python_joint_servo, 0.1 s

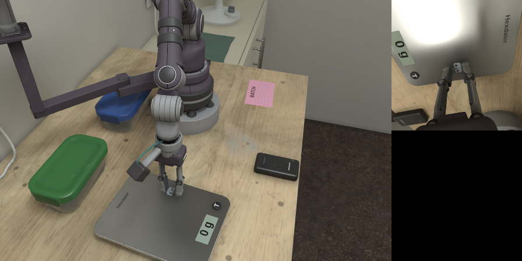R joints 37 46 7 94 7 41 8, 244 -159 951, 0 0 -100, -71 -71 0, 17. Camera 646 -330 1465, -66 37 -65, 48 88 1
arm.servo_j([0.653, 0.798, 0.129, 1.639, 0.120, 0.710, 0.146])
arm.gripper.move(0.017)

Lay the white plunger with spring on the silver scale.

arm.servo_j([0.689, 0.945, 0.076, 1.364, 0.097, 0.830, 0.070])
arm.gripper.move(0.013)
